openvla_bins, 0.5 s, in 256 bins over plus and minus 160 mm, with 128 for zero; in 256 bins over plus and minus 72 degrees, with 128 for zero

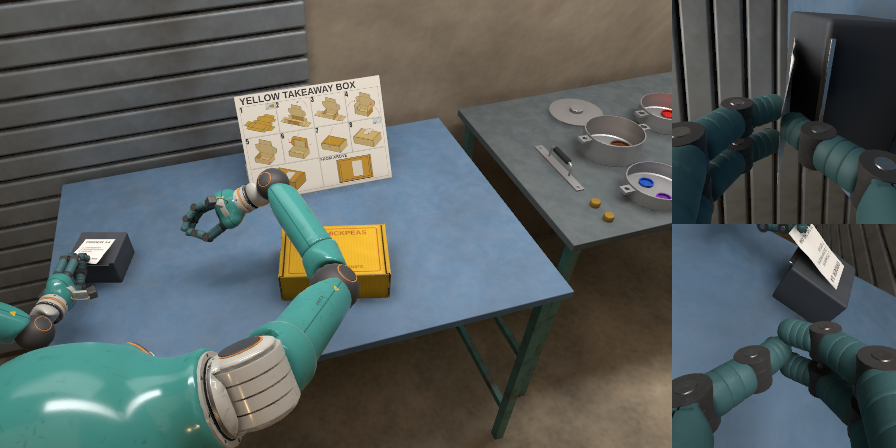R -335 12 1270, -85 42 32, -34 -90 26, 0, tips 0 -4 145, 12 5 146, -12 4 146. L -598 92 1292, 0 -53 85, 3 85 53, 0, tips 0 6 145, 12 -7 146, -12 -8 146. Base. Camera 1029, -3 -73 -68

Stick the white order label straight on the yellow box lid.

128 128 128 128 128 128 0 128 128 128 128 128 128 128 128 128 133 99 83 127 127 128 0 128 127 128 128 128 129 128 128 128 128 128 128
